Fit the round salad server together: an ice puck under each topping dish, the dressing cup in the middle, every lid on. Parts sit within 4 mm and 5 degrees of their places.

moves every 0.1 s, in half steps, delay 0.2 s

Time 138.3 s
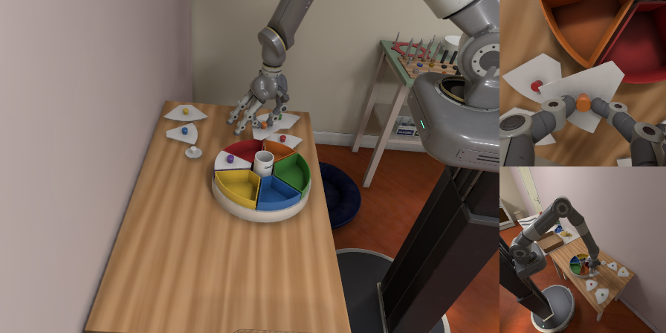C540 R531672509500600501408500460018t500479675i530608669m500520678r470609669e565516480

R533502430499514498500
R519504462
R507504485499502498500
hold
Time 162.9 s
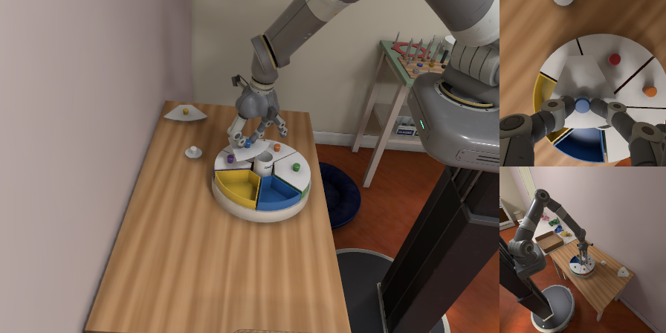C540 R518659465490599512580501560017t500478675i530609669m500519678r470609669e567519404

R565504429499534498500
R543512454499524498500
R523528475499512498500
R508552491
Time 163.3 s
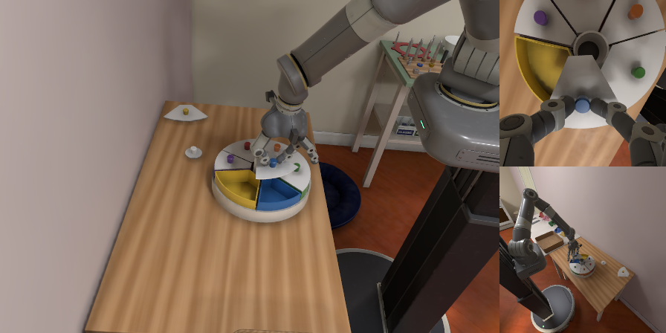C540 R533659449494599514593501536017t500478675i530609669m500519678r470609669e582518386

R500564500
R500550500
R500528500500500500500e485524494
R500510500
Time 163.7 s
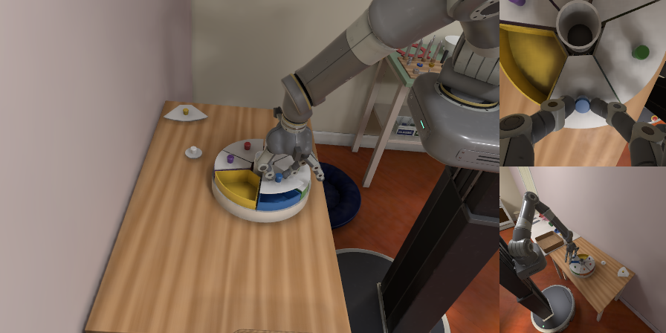C540 R538669444496599514596500527017t500478675i530609669m500519678r470609669e579525384

R500502500
hold
hold
R500506500499500503500
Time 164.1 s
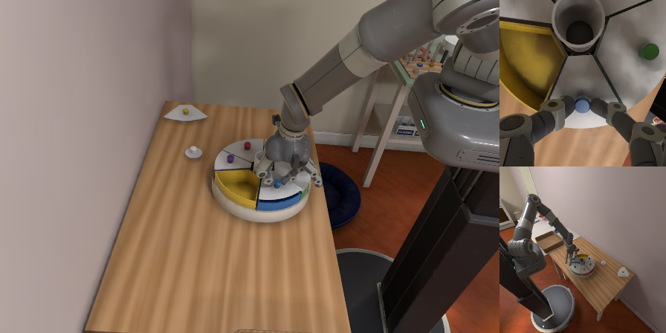C540 R538673444496599514596500527017t500478675i530609669m500519678r470609669e577529383

R500512500
R500514500501502502500
R500512500t500502500m500496499
R502508499t500501500m500499500
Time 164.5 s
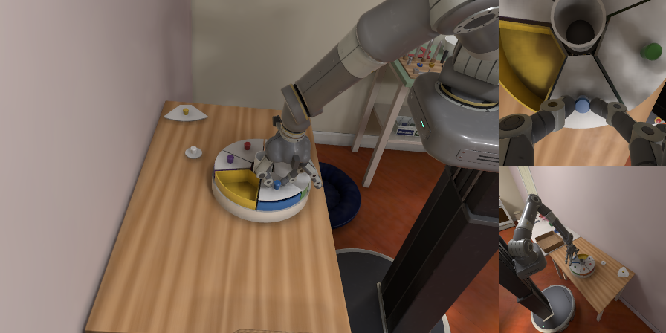C540 R538674444495599514596501527017t500478675i530609669m500519678r470609669e576529383

R500506500t500499500m500501500
Rt500498500m500502500
hold
Rm500501500
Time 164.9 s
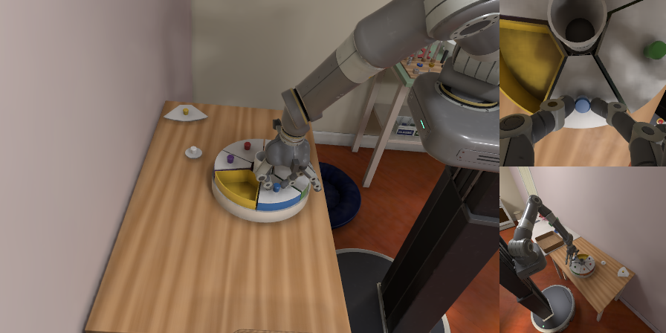C540 R538677444494599514596502526019t500478676i530609669m500520678r470609669e575531383

hold
Ri500508495m500501500r500508495
Rt500499500i500512491r500512492
Ri500512491m500501500r500512491
Ri500505495r500508493
Ri500508493r500505495
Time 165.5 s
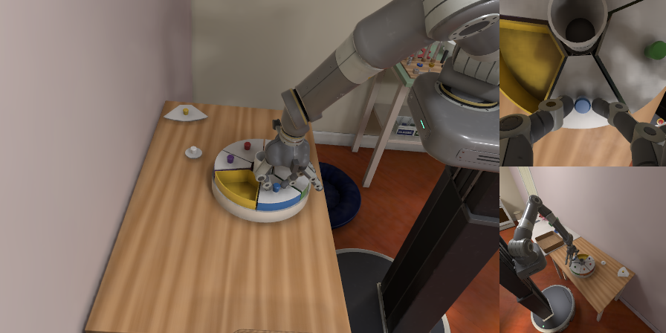C540 R538677444495599514596502526023t500476676i530616664m500522678r470615665e575531383

Ri500505496
Rr500502498
hold
R501496502i500501499
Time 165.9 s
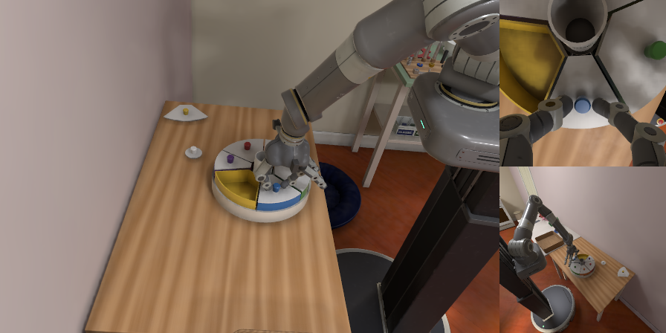C540 R538677444495599514596502526024t500475676i530623659m500522678r470623658e575531383

R501488502
R500474500
R499460503500496500500t500497500m500503500
R492454513499484498500
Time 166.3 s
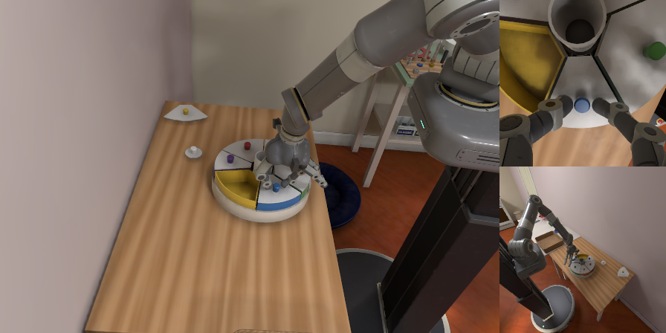C540 R538676444495599514596502526024t500475676i530623659m500522678r470624657e576530383

R481458530501470497500m500503500
R463472553503446497500
R452484569505428496500
R448494577505422496500
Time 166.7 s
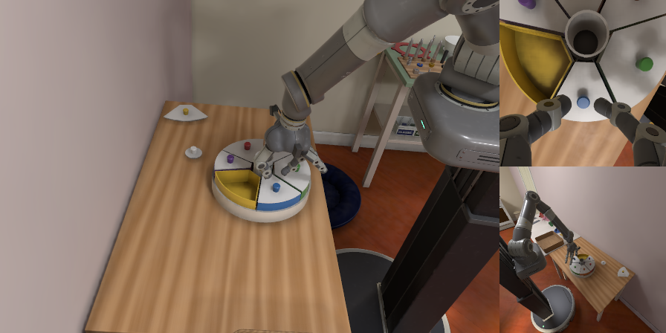C540 R536667446494599513594501535028t500473676i530623659m500525678r470624657e578522387

R448498577507420496500
R446500578509418497500
R444500578509414497500
R443498581509412497500e465496596
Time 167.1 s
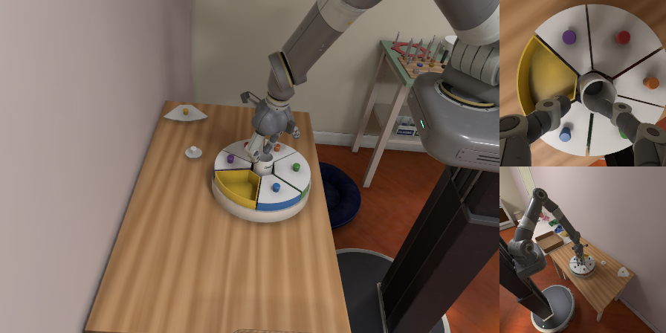C540 R524664463489599513555495583030t500472676i530623658m500526678r470624657e567517406

R444498583511414496500e473500594
R446500582514414497500e478502598
R444498583515414499500e483504599
R444498583516414499500e487508597
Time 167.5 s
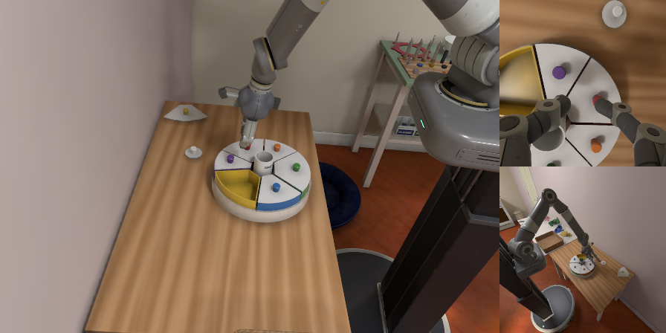C540 R511664481484598512491487599030t500472676i530623658m500526678r470624657e559517428

R443502581518414498500e491512596
R443506581518414498500
R445512580518416498500
R446522582520416497500
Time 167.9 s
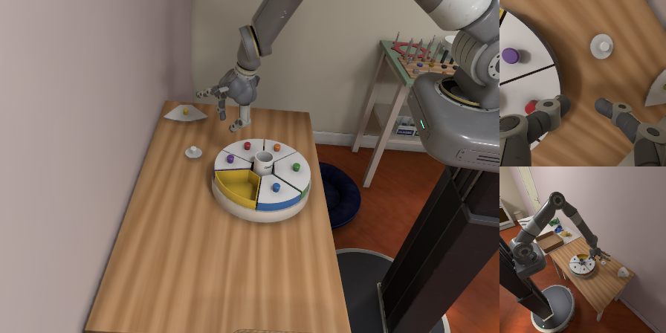C540 R498664500479597511431477569030t500472676i530623658m500526678r470624657e555519449

R444532583523416499500
R443542581523416500500
R443548581523416500500
R443552581525416500500
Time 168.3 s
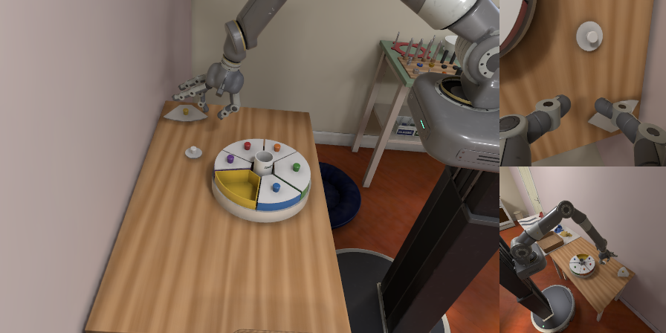C540 R487668516475596511405473516030t500472676i530623658m500526678r470624657e553528470

R444552578525416500500
R445548576525420500500e507598570
R447540573528424501500e506600555
R450534565526430502500e514598548
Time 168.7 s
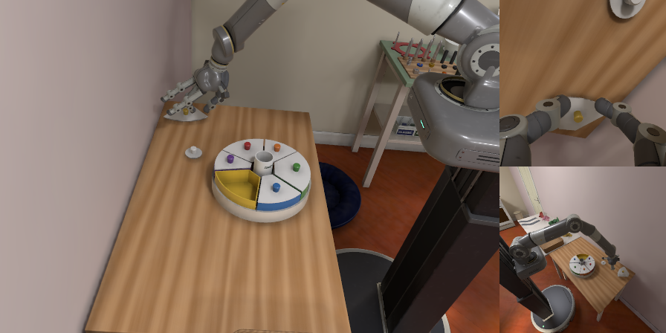C540 R474678535469595510416478450030t500472676i530623658m500526678r470624657e554547490

R457524559523438500500e512598536
R467516545519450500500
R479510524511470502500
R491506511505486502500
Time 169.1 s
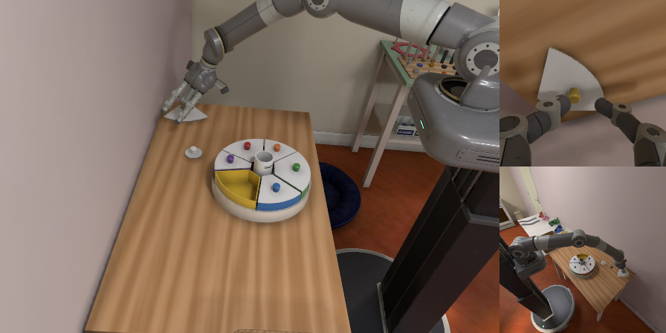C540 R462687553464593510463495407030t500472676i530623658m500526678r470624657e556569500

R497502503503496501500
hold
hold
hold
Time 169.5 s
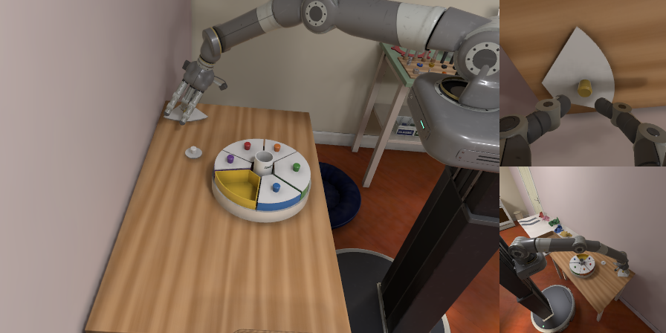C540 R459688557462592509477500403030t500472676i530623658m500526678r470624657e557577502

hold
R500508500
R498516501t500505500m500495500
R497524499
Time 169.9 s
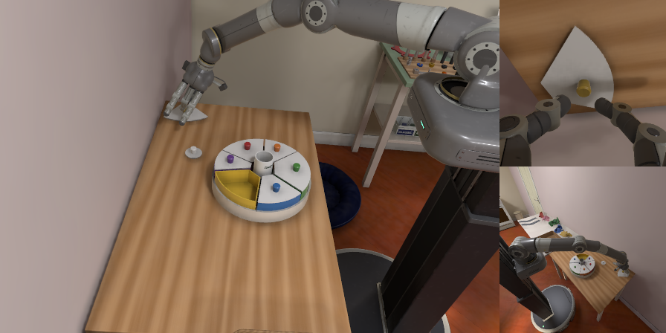C540 R459688557462592509477500403030t500472676i530623658m500526678r470624657e557577502

R499524498t500505500m500495500
R502520499t500505500m500495500
R501512502t500505500m500495500
R500508500t500502500m500499500
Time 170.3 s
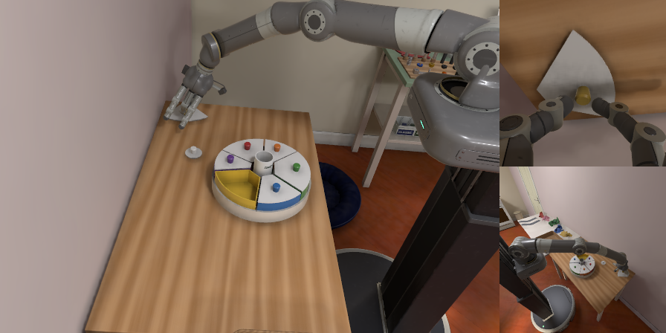C540 R459693556463592509477500403021t500477676i530623658m500521678r470624657e557583501

Rt500502499i500500499m500495498r500499502
Rt500502499i500497502m500494498r500495504
Ri500496504m500494498r500493506
R502502499i500497502r500492506
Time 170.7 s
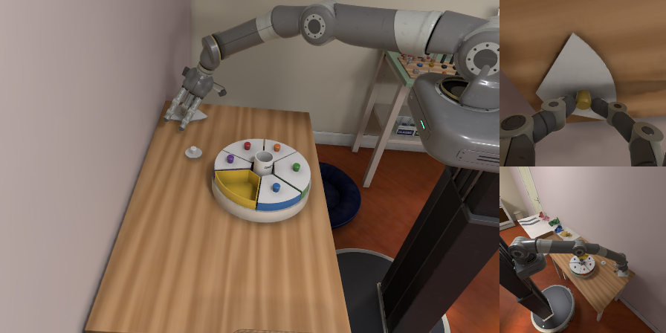C540 R459694557462592510477501403018t500479676i530623659m500520678r470624657e557585501

R502496499i500499501r500493505
R500484500i500498501r500493505
R500450500i500496503r500494504
R501418496t500503499i500497502r500495504
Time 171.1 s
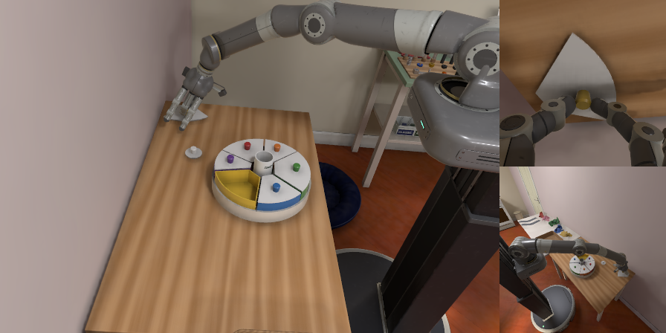C540 R459694557462592510477501403018t500479676i530617664m500520678r470616664e557584501

R500402481498504501500i500496503r500496503
R502404461498508501500
R503424429500514500500
R508452400501518497500
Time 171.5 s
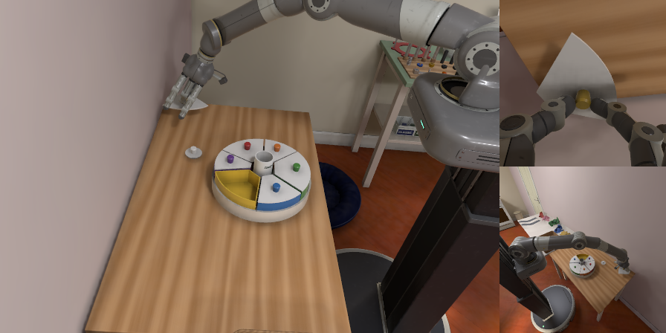C540 R459678555462592510475500403018t500479676i530613666m500520678r470610668e557566501

R511478382501522497500
R513492377499526498500e471436390
R519500377499526498500e472450381
R525500380499526498500e477460377
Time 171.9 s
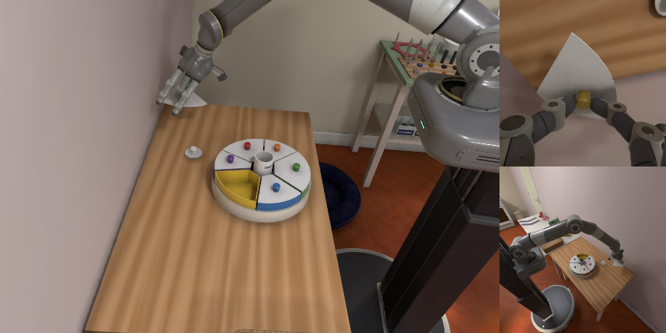C540 R460666535463592515463500407017t500479676i530611668m500520678r470608669e554542487

R532500383499526498500
R537500386501524497500
R545500390501524497500
R551500394501526497500
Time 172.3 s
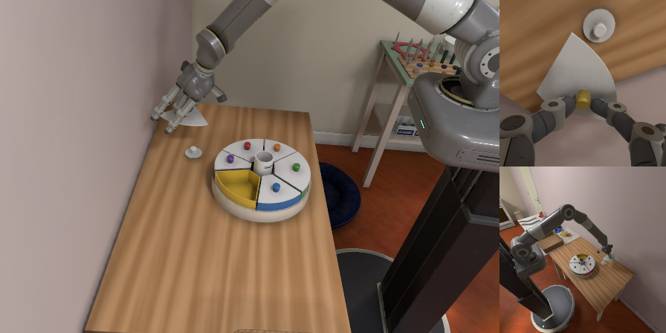C540 R465666511466592521447500415017t500479676i530611668m500520678r470608669e549532460

R558500398501526497500
R566500402499524498500
R573500405499524498500
R581502409501526497500
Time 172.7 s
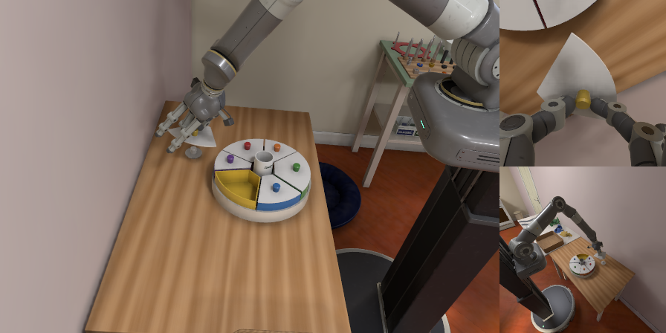C540 R478666484472592528429500429017t500479676i530611668m500520678r470608669e552527433

R585502410501526497500
R588500411501524497500e558502385
R582500424502522499500
R573502435501520497500
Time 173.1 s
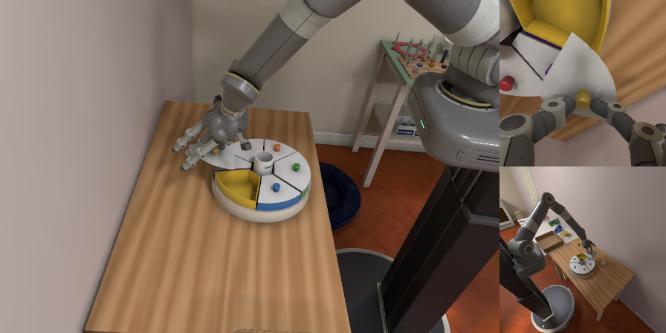C540 R493666466478592532418500443017t500479676i530611668m500520678r470608669e561524408

R549512458499514498500
R523526480499506498500
R507532496
R502530499
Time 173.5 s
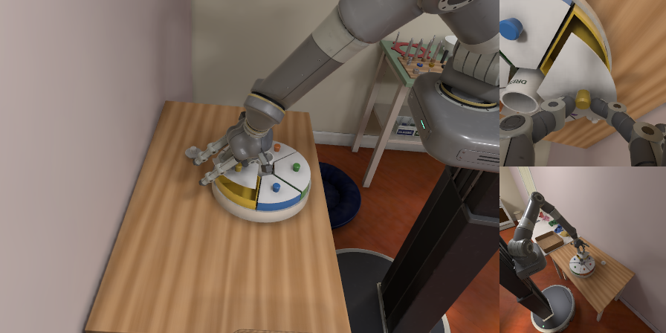C540 R511667449483592536410500457017t500479676i530611668m500520678r470608669e572525391

R502518499
R500506500
hold
hold
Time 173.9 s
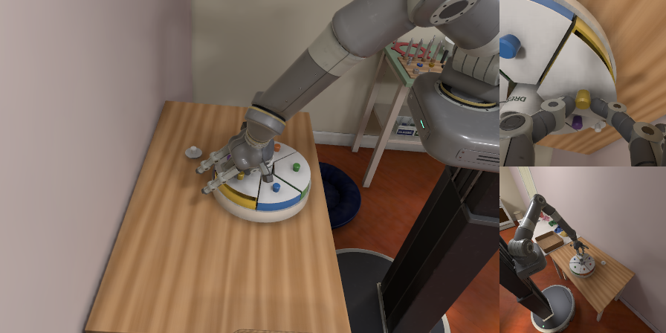C540 R512673449484592536409501458017t500479676i530611668m500520678r470608669e570529390

R499504498501502497500
R499510496502504495500
R497514497503502497500
R500514500t500502499m500496499
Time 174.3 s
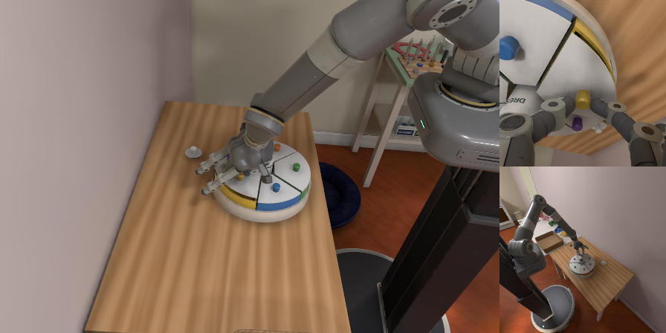C540 R512674449486592536409502459017t500479676i530611668m500520678r470608669e570530389

R501510502t500501500m500499500
R501506502t500499500m500501500
Rt500498500m500502500
Rt500497500m500503500
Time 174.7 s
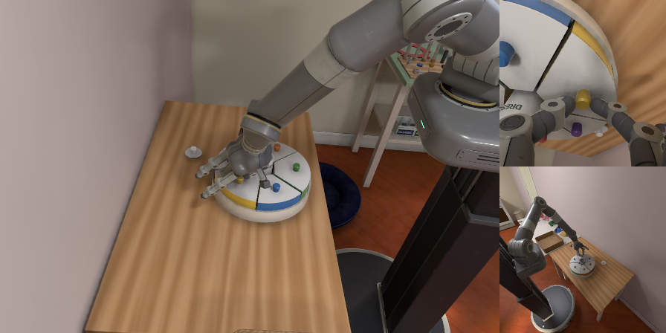C540 R512677448487592538409504459018t500478676i530611668m500520678r470608669e569534387

hold
Ri500502499r500502499
Ri500508494r500509494
Ri500510492r500512491
Ri500506495r500511491
Ri500505496r500508493
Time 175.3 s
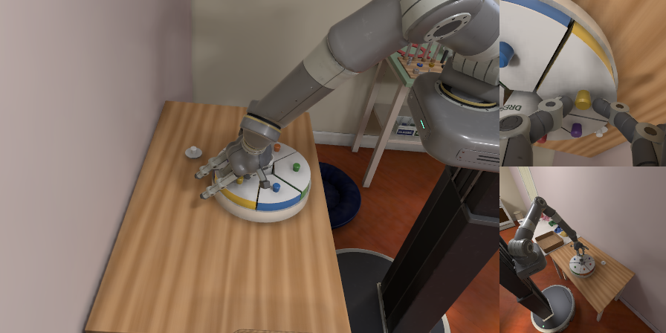C540 R512677448487592537409504459024t500475676i530614666m500523678r470611668e569534388

Ri500505496r500505496
Ri500505496r500503497
Ri500505495r500502499
R500498500i500504496
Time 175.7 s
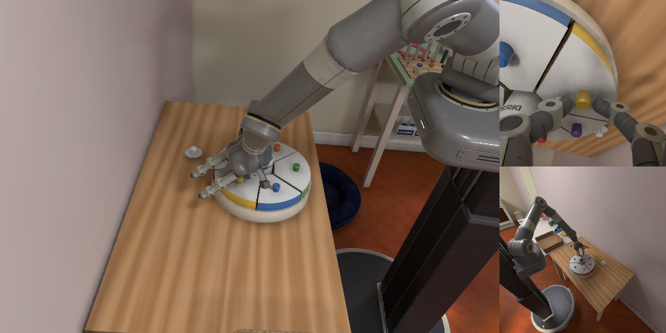C540 R512677448487592537409504459024t500475676i530619662m500523678r470623658e569534388

R500488500i500504496
R500476500
R501462502499500498500
R496456506t500497500m500503500
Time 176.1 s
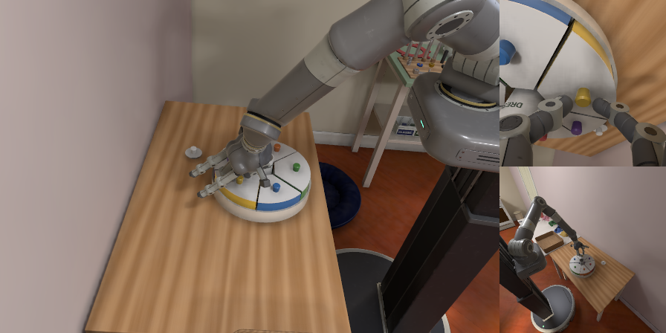C540 R512675448487592537409504459024t500475676i530621661m500523678r470625657e569533388

R486470520497498497500
R472488537494494494500i500505496e470486548
R455498560489492491500e448494577
R443500574485488493500e438494604
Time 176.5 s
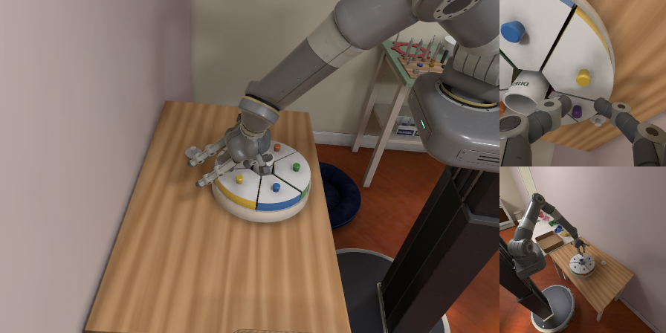C540 R510667451488593536410505458029t500473676i530621660m500525678r470625657e571527390

R439504582482488491500i500501499e438496621
R436506585482488491500
R434520586482486491500
R432538586482484491500
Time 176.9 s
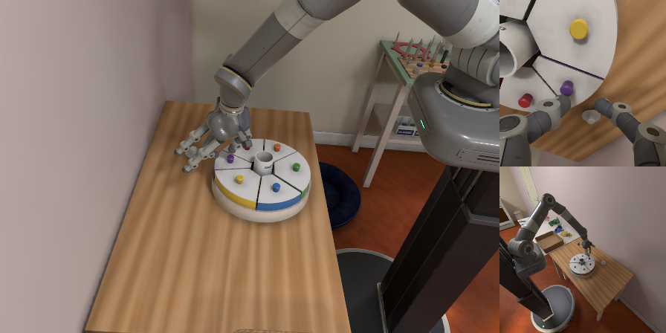C540 R497668468493597524414506449030t500472676i530625656m500526678r470625657e558527411

R435552588481486494500
R436560585481486494500
R442558577484488495500
R450552565484490497500
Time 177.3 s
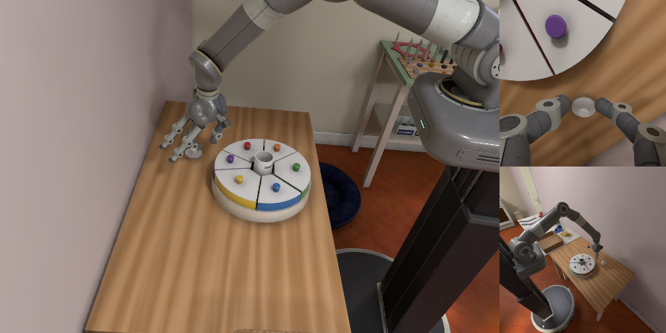C540 R484676484497599512420505440030t500472676i530625656m500526678r470625657e546538439

R467536545489492499500
R483520525494496502500
R491508505
hold
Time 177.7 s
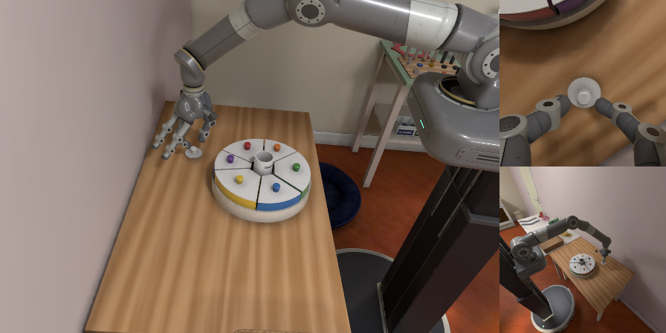C540 R473687499501600501425501433030t500472676i530625656m500526678r470625657e541557459

R500500500
hold
hold
R499506498500498500500
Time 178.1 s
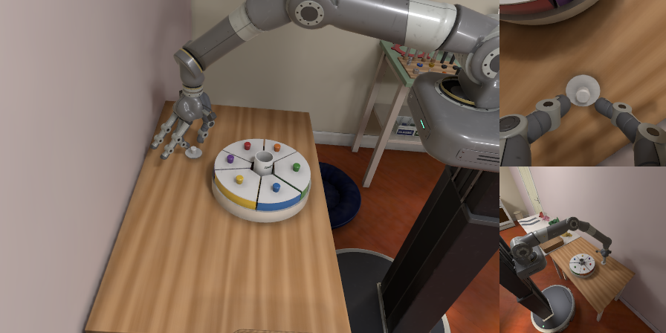C540 R473688500500600500425500433030t500472676i530625656m500526678r470625657e541559461

R499514498t500502500m500497500
R500522500t500506500m500494500
R500524500
R500522500t500506500m500494500
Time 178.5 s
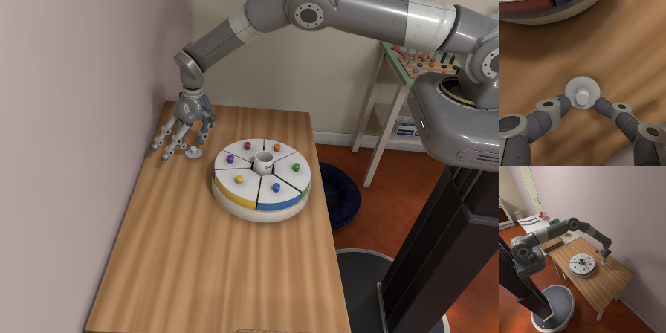C540 R473690499500600500426500433028t500473676i530625656m500525678r470625657e541560461

R500516500t500506500m500494500
R500508500t500501500m500498500
Rt500503499i500497502m500495498r500499501
Ri500494505m500493497r500495504
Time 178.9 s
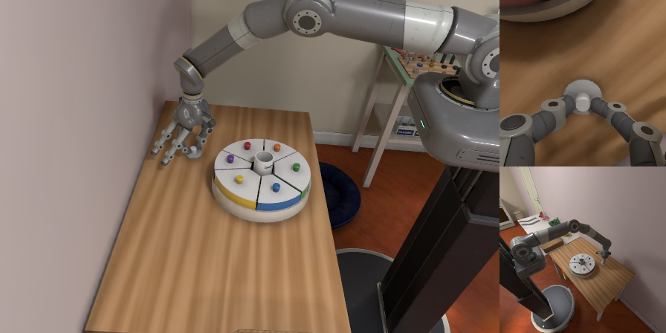C540 R472693499500600500426500433018t500478676i530625656m500520679r470625657e541564462

Ri500493506r500494505
Ri500492506m500494498r500493505
R502502499t500503499i500492506r500492506
R502498499i500492506r500492506
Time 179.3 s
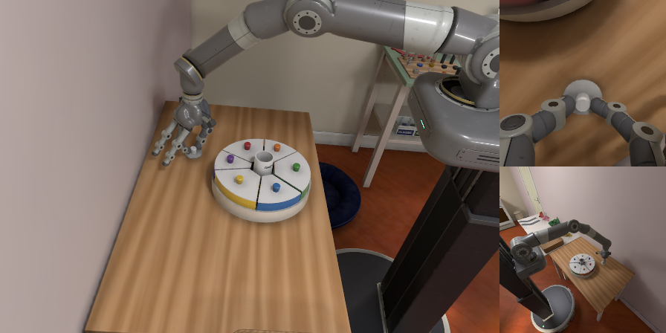C540 R472694499500600500426500433017t500479676i530619661m500519678r470620661e541564462

R502486499i500493505r500493505
R500470500r500494504e501478489
R507448496
R518430490
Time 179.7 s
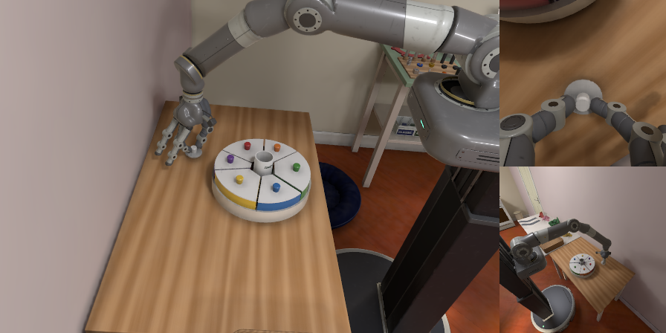C540 R473692499500600500426500433017t500479676i530611668m500519678r470612667e541563462

R538420476500502500500
R564418464
R583420453499502498500
R596430446
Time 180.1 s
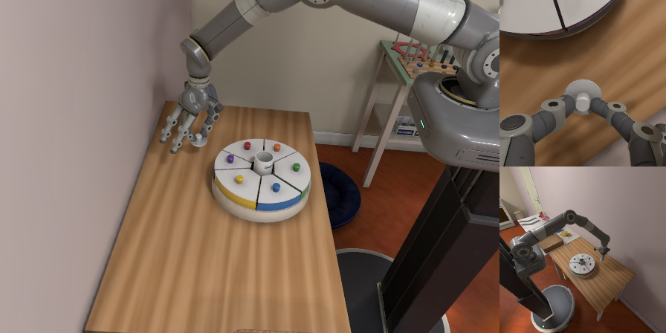C540 R477678497499600500426500433017t500479676i530609669m500519678r470608669e543547457

R601448442501504497500e549406452
R601466442e546424455
R601482442499502496500e543436466
R601494442499502496500
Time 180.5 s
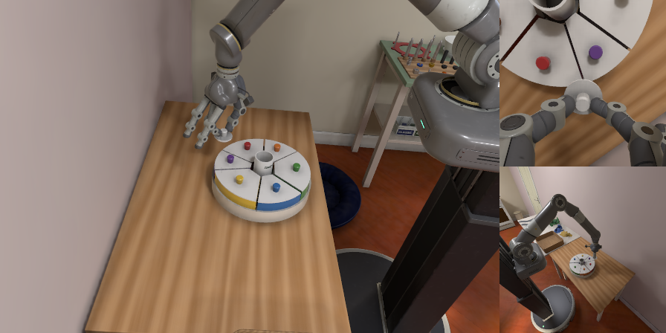C540 R500662484499600501424500435017t500479676i530609669m500519678r470608669e554521448

R594500447
R583500451499502498500
R560502465
R534504482
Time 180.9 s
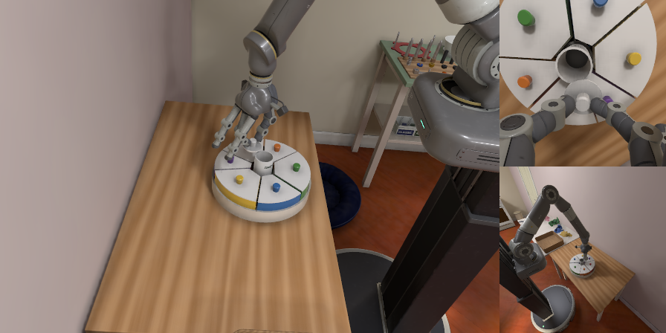C540 R521661471499600500423500436017t500479676i530609669m500519678r470608669e563508442

R513504494
R504504499499502498500
hold
hold
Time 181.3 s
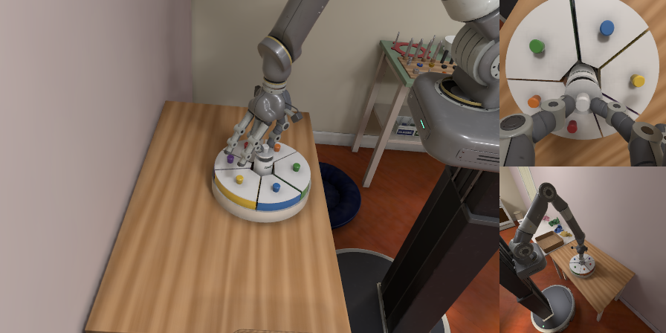C540 R528661468500600500423500436017t500479676i530609669m500519678r470608669e567505441

hold
R500506500503500497500
R499512498505500496500
R499516496503500497500
R500516500t500503499m500496499
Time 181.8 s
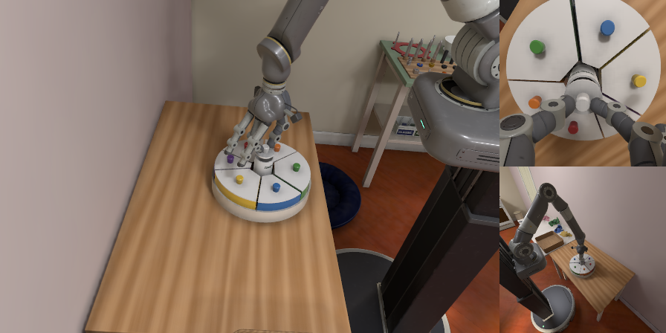C540 R528662468501600501422502437017t500479676i530609669m500519678r470608669e566506440

R501510502t500501500m500499500
R500504500t500499500m500501500
Rt500498500m500502500
R500502500t500496500m500503500
